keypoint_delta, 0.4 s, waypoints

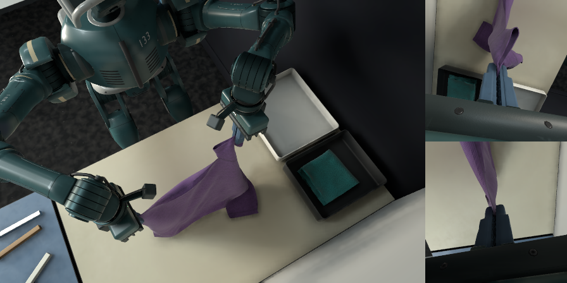R -193 727 121, 16 99 0, 55 -9 -83, 3. L 44 662 299, -7 98 -16, -50 11 86, 3. Base. Camera 1807, -2 92 40, 100 2 0

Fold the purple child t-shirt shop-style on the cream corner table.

R500500500503500497498501504 L500500500503499496498500504 B500500500
